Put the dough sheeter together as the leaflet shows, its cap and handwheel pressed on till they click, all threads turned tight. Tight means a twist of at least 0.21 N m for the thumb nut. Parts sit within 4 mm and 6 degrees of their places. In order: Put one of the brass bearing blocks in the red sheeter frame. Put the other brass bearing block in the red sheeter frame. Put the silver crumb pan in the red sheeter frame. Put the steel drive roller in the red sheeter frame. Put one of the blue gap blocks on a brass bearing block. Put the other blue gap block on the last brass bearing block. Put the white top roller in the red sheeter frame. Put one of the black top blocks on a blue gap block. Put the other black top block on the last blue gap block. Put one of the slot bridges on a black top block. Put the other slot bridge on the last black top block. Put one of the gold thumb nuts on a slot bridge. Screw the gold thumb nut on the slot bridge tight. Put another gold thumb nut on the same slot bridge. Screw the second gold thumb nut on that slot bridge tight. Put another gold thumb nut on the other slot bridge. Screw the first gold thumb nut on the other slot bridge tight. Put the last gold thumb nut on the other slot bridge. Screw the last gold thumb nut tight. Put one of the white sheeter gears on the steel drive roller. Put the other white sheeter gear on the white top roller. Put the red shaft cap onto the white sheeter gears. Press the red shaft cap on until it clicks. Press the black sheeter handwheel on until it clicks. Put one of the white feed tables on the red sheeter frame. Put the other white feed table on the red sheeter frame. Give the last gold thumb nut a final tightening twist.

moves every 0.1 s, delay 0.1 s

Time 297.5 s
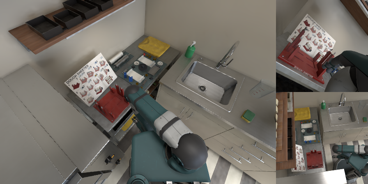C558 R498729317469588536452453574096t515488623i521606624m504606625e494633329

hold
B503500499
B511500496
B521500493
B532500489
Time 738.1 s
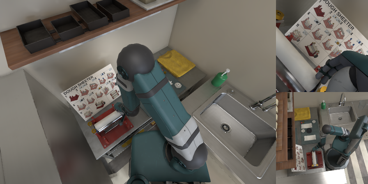C558 R470698330500600500429500570030t515524625i524569625m506569625e499558308

R530500521500511501500
R515501525
R496501519
R479500499500495500500
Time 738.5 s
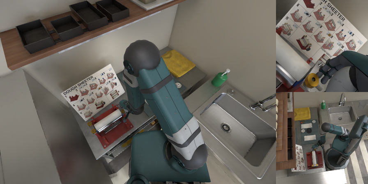C558 R476698337500600500436500577029t516525625i524570626m506569625e502558311

R473500480500491499500
R486499475500492500500
R505499480t504505499
R523500501500505501500t501502500
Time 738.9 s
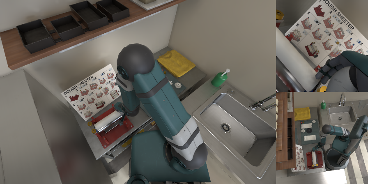C558 R470698330500600500429500570030t515524625i524569625m506569625e499558308

R530500522500511501500
R516501525499508500500
R496501519
R478500500500495500500t500499500
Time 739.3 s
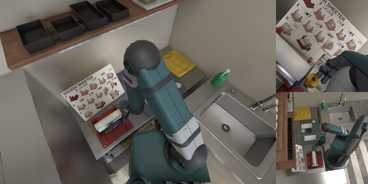C558 R476698336499600500436500577029t516525625i524569626m506569625e502558311

R473500480500490499500
R486500474500492500500
R506500480t504506499
R523500501500505501500t501502499
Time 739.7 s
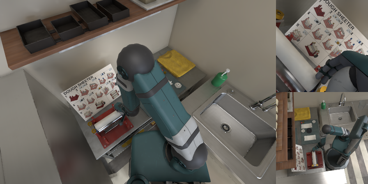C558 R470698330500600500429500571030t515523625i524569625m506569625e499558308

R531500521500511501500t500501500
R525501518499509500500
R514500508
Ri498493499
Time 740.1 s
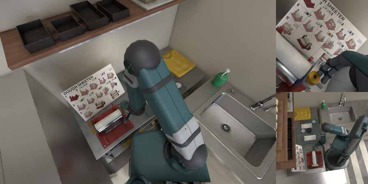C558 R479698334499600500437500578031t515525625i525573626m506569625e502558311

Ri499495499
R499501501i499495499
R492500508500499500500i500495499
R484500511500498500500
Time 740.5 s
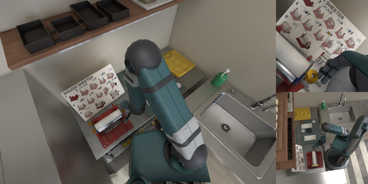C558 R479699335500600500437500578029t515525625i523568625m506569625e503558312

R474500497500494500500i501500500
R472500480500490500500i500502501
R486499474500492500500
R505499479500498501500t507506499i500502500
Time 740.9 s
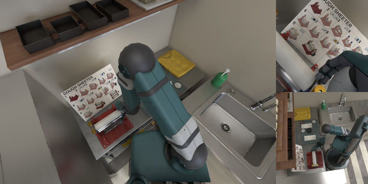C558 R469699332500600500430500571032t512521625i524568626m506569625e499558309

R523500501500506501500t502502500
R531500521500511500500m500501500
R521501523m499494498
R503500514500502499500t499498500i498496499m500498499
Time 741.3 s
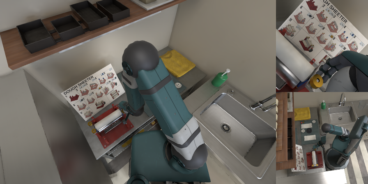C558 R478698334500600500436500577033t516525625i525574626m507571626e502558310

R489500500503492497500i499498500
R484500489507482494500
R489500488510477491500
R495500492513475490500
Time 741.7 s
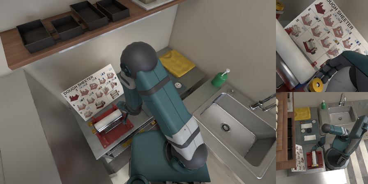C558 R474698334506600507424500565032t515523625i523570626m507570625e501558310

R498500494516475491500
R499501494516477492500t500506500i500494500m500495500
R499501496510486495500
Rt500506500i500494500m500495500
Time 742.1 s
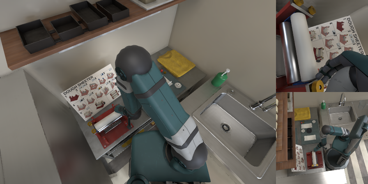C558 R473699332512594532406500534027t515526625i523567626m507567625e497559308

Rt500505500i500494500m500501500
R500500500500500500500t500500499i500494500
Rt501508497i500496498m499495498
R500500500t502523492i498490496m499488496
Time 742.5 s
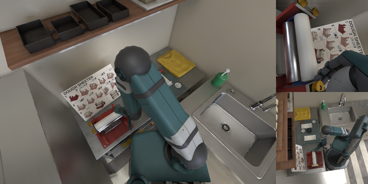C558 R473698332511594533405500533022t515528625i524562626m507567625e496560308

Rt503529490i498488495m499486495
hold
Rt503527490i498488496m500487495
R500499501499501500500t503528489i498488495m500486494
